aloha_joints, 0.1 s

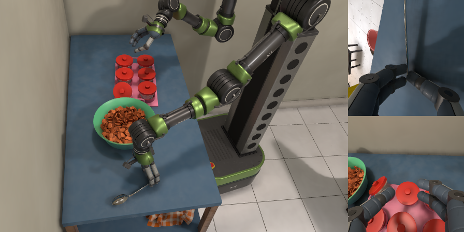R joints 2 -6 130 42 -79 79, 558 -157 1001, 77 0 -64, 0 -100 0, 35, tips 0 -27 145, 12 26 146, -12 26 147. L joints 12 41 43 5 -86 91, 651 411 800, -17 55 -81, 16 -80 -58, 0, tips 0 9 144, 12 -5 146, -12 -5 145. Torso joints 618. Base. Camera 886 945 1839, -31 -59 -75, -93 35 11
[0.203, 0.708, 0.750, 0.083, -1.506, 1.596, 0.00, 0.000, 0.009, 0.144, 0.012, -0.005, 0.146, -0.012, -0.005, 0.145, 0.026, -0.100, 2.268, 0.741, -1.373, 1.374, 0.28, 0.000, -0.027, 0.145, 0.012, 0.026, 0.146, -0.012, 0.026, 0.147, 0.618, 0.000, 0.000, 0.000]

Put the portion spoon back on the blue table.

[0.203, 0.705, 0.763, 0.083, -1.515, 1.596, 0.00, 0.000, 0.003, 0.141, 0.012, 0.001, 0.143, -0.012, 0.002, 0.142, 0.026, -0.100, 2.269, 0.740, -1.373, 1.374, 0.28, 0.000, -0.027, 0.146, 0.012, 0.026, 0.147, -0.012, 0.026, 0.147, 0.618, 0.000, 0.000, 0.000]
